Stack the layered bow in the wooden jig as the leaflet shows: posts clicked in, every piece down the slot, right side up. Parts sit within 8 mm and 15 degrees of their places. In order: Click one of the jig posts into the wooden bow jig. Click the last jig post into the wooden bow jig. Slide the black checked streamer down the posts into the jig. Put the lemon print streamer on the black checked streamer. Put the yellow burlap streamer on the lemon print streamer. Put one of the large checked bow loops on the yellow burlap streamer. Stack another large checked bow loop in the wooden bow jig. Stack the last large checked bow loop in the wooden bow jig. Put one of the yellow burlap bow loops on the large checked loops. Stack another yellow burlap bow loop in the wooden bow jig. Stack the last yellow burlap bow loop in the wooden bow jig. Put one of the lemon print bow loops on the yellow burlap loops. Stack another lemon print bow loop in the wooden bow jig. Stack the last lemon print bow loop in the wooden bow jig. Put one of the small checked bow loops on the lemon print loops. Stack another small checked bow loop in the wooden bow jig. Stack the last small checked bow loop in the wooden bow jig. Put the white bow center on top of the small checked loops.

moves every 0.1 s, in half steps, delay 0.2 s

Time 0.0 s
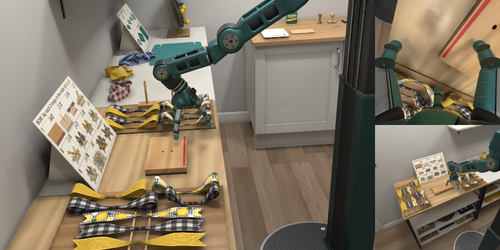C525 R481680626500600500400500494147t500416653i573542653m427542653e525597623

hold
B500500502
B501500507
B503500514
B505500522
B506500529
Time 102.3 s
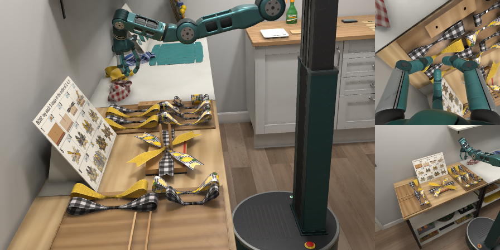C525 R422645702514599500550493414023t500480653i517510653m482510653e487604689

hold
hold
hold
R500506500e500506500
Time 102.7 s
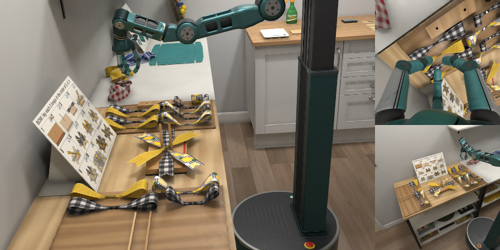C525 R422646702514599500549493413023t500480653i517510653m482510653e487604690

R500518500e500518500
R500534500e500534500
R500546500e500544500
R500556500e502550500
R500550500e502546500
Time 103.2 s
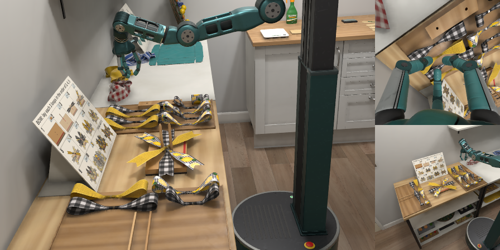C525 R422649702514599500549493413023t500480653i517510653m482510653e487608689

R500540500e500540500
R500538500e500540500
R500542502e500542500
R500542502e500544500
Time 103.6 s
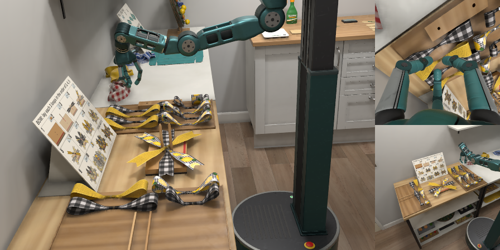C525 R422660702514599500550493413023t500480653i517510653m482510653e487618689

R500544500e500544500
R500540500e500542500
R500534500e500538500
R502522500e498528500
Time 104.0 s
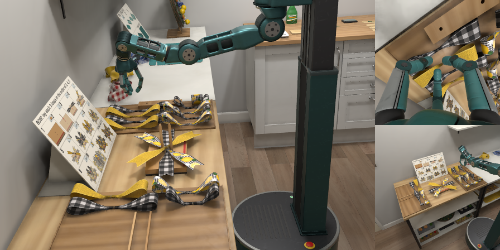C525 R422669702514599500549493413023t500480653i517510653m482510653e487627690

Re498514500
hold
hold
R500500500
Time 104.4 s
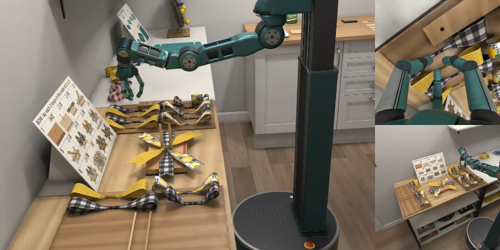C525 R422674702514599500549493413023t500480653i517510653m482510653e487633690

R498500498
R500506498
R500516498
R502534498
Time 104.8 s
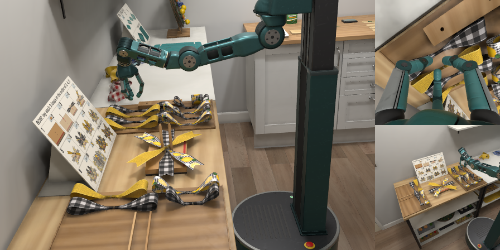C525 R422674702514599500549493413023t500480653i517510653m482510653e487632690

R501554496
R503564496
R500552498
R500534500t500505500i496497500m504497500
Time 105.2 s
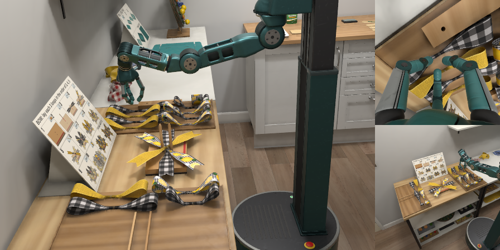C525 R422681702514599500549493413023t500480653i517510653m482510653e488636689

R500518500t500506500i495497500m505497500
R502512500t500506500
Rt500506500i495497500m505497500
Rt500506500i495497500m505497500
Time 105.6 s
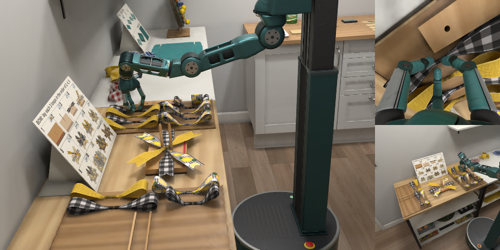C525 R422689701514599500549493413017t500483653i515509653m485509653e489639689

Rt500506500i495497500m505497500
Rt500506499i494497499m505497499
Rt500505499i494496499m505497499
Rt500501499i494496499m501499499
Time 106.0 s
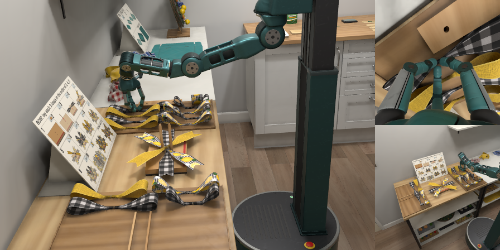C525 R423689702514599500549493413006t500490653i512507654m490506653e489640689

Rt500505497i496498497m506496496
Rt500514492i485491489m518490488
Rt500523486i476486480m528484479
Rt500526483i474485477m532482474
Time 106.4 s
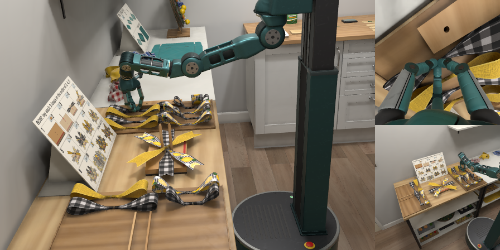C525 R423689702513599500549493413001t500491653i506504652m490506653e489640689

Ri476486479
hold
R498502500
R498494500
R498476500
R500450502
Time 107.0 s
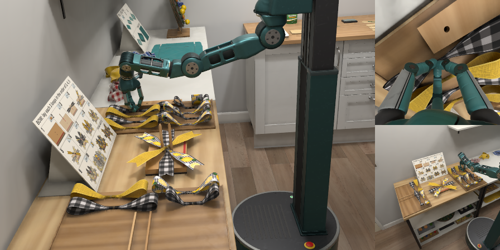C525 R423689702513599500549493413000t500491653i502501649m491505653e489640689

R502436502
R502440502
R500458500
R500478500
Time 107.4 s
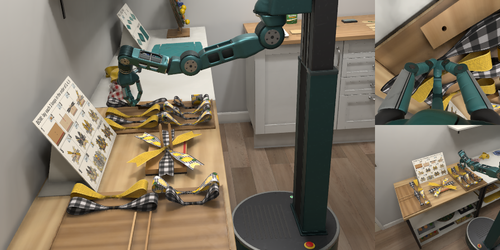C525 R422680702513599500549493413000t500491653i502501649m491505653e488637689

hold
R500500500
hold
R500500498
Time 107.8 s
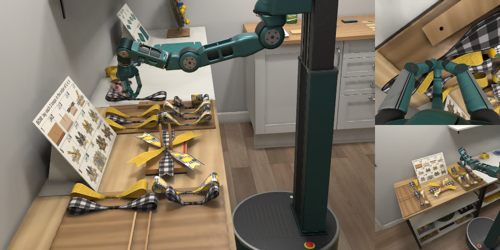C525 R422674702513599500550493413000t500491653i502501649m491505653e487634689

Rt500525484i479488482m529483476
R500502500500502498500t500513491i490494491m518490486
Rt500497497i507504500m501500496
Rt500489499i515509503m492505499
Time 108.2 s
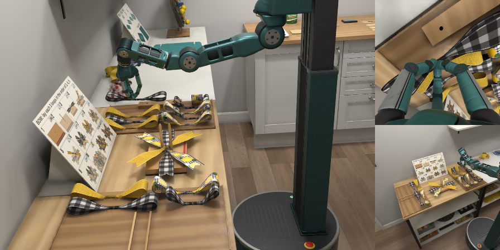C525 R422674701514599500549493413000t500491653i502501649m491505653e487634689

Rt500489500m490506500
Rm491505502
Rt500497501
Ri502501501
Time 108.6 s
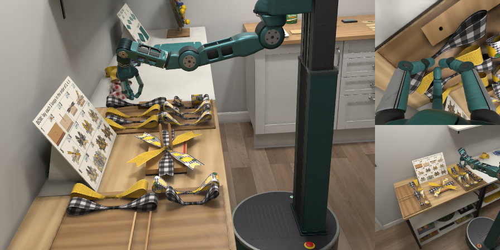C525 R423675702514599500549493413015t500482652i513507651m486508651e487632689

hold
R498502498498498500500
R495508495498492500500
R491516494500488502500
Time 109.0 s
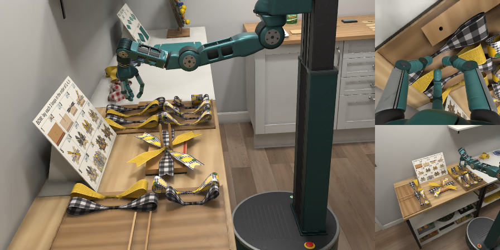C525 R422675702514599500549493413024t500479653i517510652m482510652e487632689

R491526494500490502500
R492532497500492500500
R496538497
R498542500
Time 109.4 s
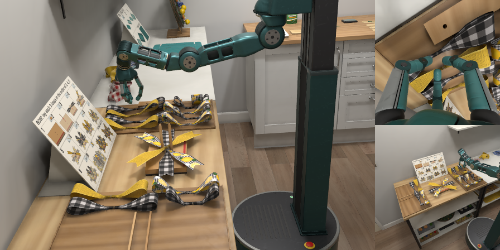C525 R421678701514599500554493416024t500479653i517510653m482510652e487634689

R500540500
R500532500t500504500i496498500m503498500
R500522500t500505500i495497500m504498500
R500514500t500501500m504497500
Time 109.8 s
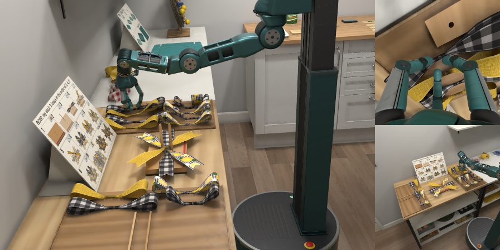C525 R420686700514599501556492417024t500479653i517510653m482510652e487635689

R498516500i495497500m504497500
R496518501t500499499i495497500m504497500
Rm505497500
Rm505497500
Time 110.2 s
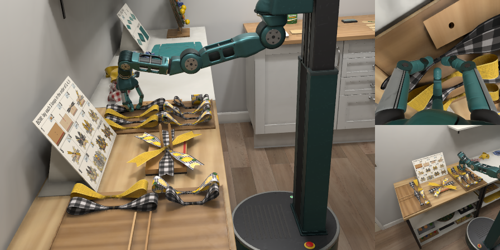C525 R421687700514599501556493417019t500480653i515509653m486508653e487635689

Ri494497500m505497500
Rm505497500
Rm505497499
Ri493496499
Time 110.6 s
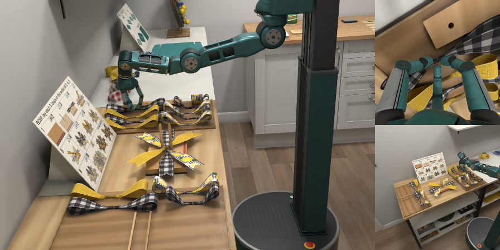C525 R421687700514599501556493417014t500480652i514508653m491505653e487635689

Rm502499500
Ri493496499
Ri493496499
hold
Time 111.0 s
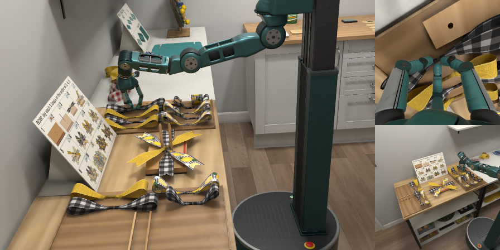C525 R421687700515599501556493417009t500480652i512507654m496502652e487635689

Ri493496499
Ri492496498
Rt500505498i490494495m507496496
Rt500514494i480488487m518490487
Rt500522488i471483476m527484476
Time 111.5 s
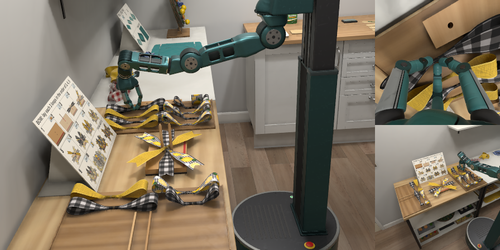C525 R421687700514599501556493417007t500480652i510506654m496502653e487635689

Rt500522488i470483475m528484474
Rm527484476
R499516496t500517490i471483477
R499508494
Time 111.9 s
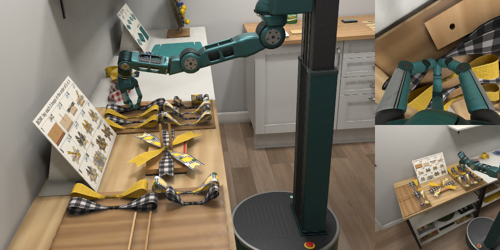C525 R421687701514599501555493417000t500488649i508505651m499501650e487635689

R499494496
R498466498m526485476
R500440500i470483476
R502504500t500494504i498499501m497501502
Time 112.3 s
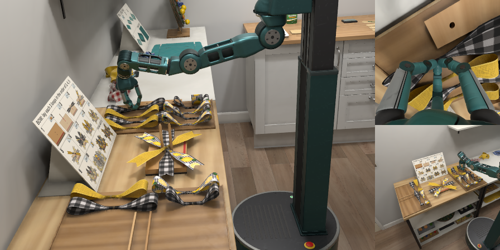C525 R420686701515599501556492417000t500490648i508505652m499501651e487636689

Rt500497504i496498501
hold
Rt500502501
Rt500504500
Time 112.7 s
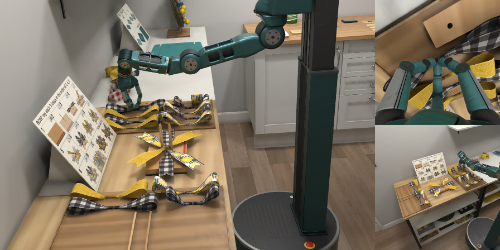C525 R421685700514599501556492417002t500486652i509505655m496502653e488636689

Rt500505500
R502492500t500505500
R500484500t500505500
R498462500t500504498i492495495m506497496
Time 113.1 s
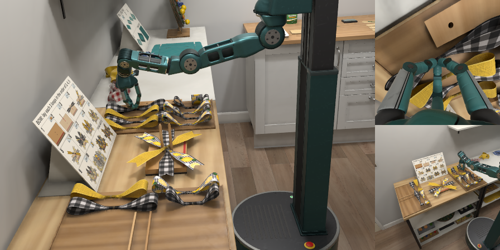C525 R421685700514599501556493417001t500490653i508505655m494503654e487636689

R500440500t500513493i481489487m518490488
R502436500t500521486i471483476m528484477
R502448500t500524484i468481472m531482473
R500470500
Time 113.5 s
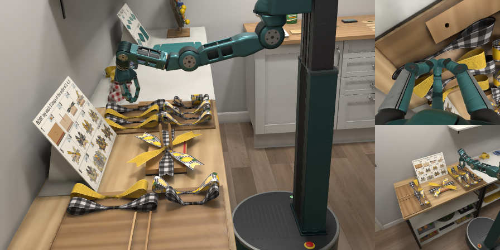C525 R420676700514599501556493417000t500492652i506504654m495503653e487633689

hold
R500500500
hold
hold
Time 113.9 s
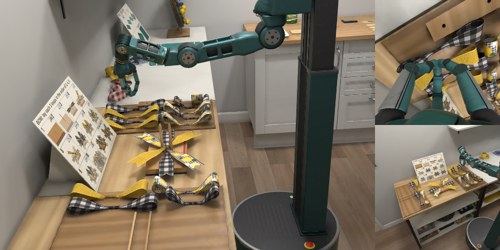C525 R420670700514599501556493417000t500493652i506503653m495503653e486629689

R500494500
R500482500e500478500
R500466500e500462500
R500452500e500450500
R502446500e498448500
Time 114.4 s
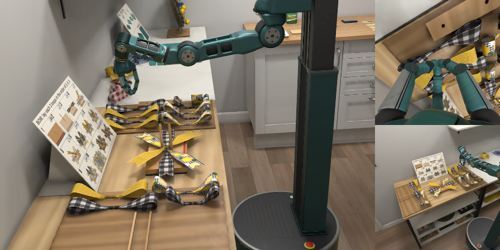C525 R420667700514599501556492417000t500493652i506503653m495503653e486627689

R500440500e498446500
R500448500e498450500
R500456500e500454500
R500458500e500454500
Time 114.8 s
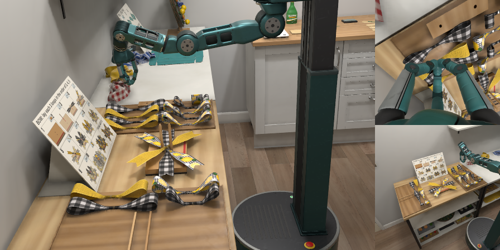C525 R420656701514599501556493417000t500493652i506503653m495503653e486616689

R500456500e500454500
R500456500e500456500
R502466500e500462500
R500480500e500476500
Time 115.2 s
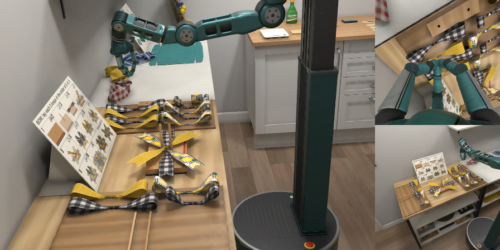C525 R420646700514599501556493417000t500493652i506503653m495503653e486606689

R500494500
hold
hold
hold
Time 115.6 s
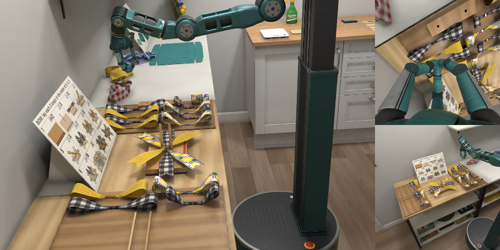C525 R421643701514599501556492417000t500493652i506503653m495503653e486601689

hold
B500500501
B500500506
B500500513
B500500521
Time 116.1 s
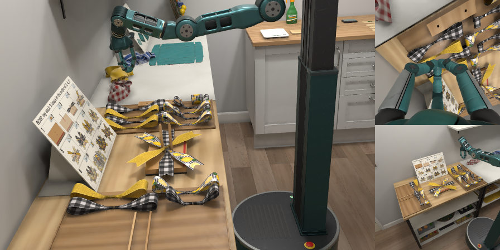C525 R421643700514599501556493417000t500493652i506503653m495503653e486601689

R501500496 B500500527
B500500534
B500500540
B500500547
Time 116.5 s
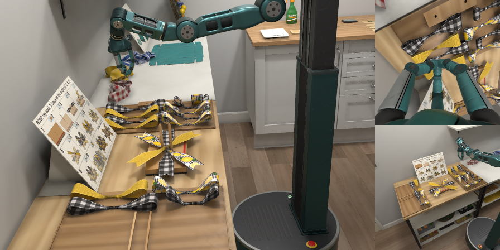C525 R420643689514599501561492421000t500493652i506503653m495503653e486601683

R500500498 B500500552
B500500558
B500500562
R500498498 B500500567
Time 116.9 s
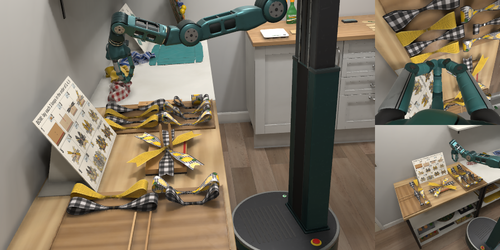C525 R423643665514599504572492431000t500493652i506503653m495503653e489601669

B500500571
B500500575
B500500578
B500500581
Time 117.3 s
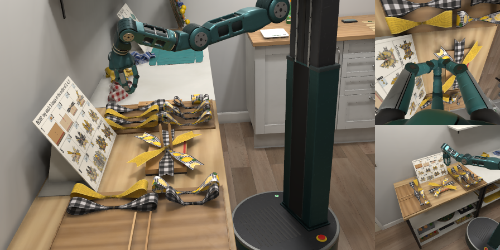C525 R432643631513599506584492447000t500493652i506503653m495503653e495601650

B500500583
B500500586
B500500587
R502500498 B500500587
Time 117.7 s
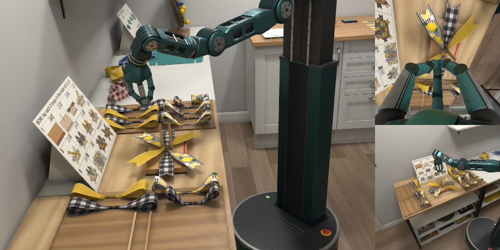C525 R451643595511599509595492468000t500493652i506503653m495503653e508601628

B500500587
B500500586
B500500586
B500500584
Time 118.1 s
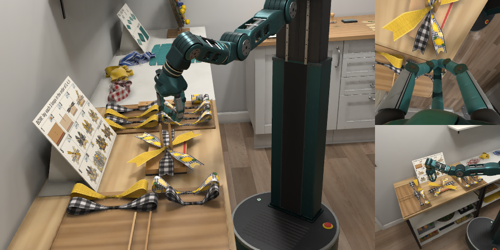C525 R481643563508599512599493493000t500493652i506503653m495503653e527601610

B500500581
B500500578
R498498502 B500500574
B500500571
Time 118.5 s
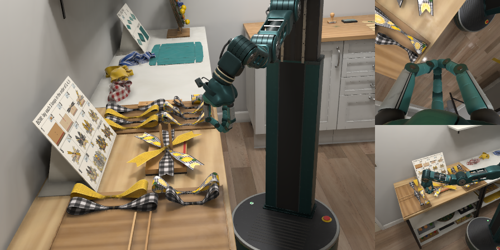C525 R516643540505599513598493518000t500493652i506503653m495503653e550601597

B500500566
B500500562
B500500556
B500500551
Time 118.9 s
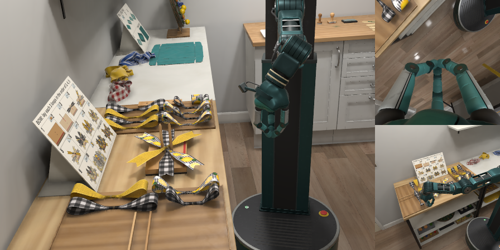C525 R548643528502599514592493537000t500493652i506503653m495503653e571601590

R498500500 B500500546
B500500540
B500500532
R498500502 B500500525
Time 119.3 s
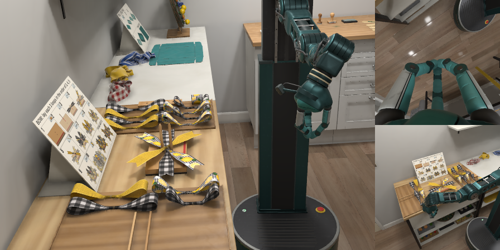C525 R573643524500599514586493551000t500493652i506503653m495503653e587601588

B500500519
B500500512
R496500499 B500500505
hold
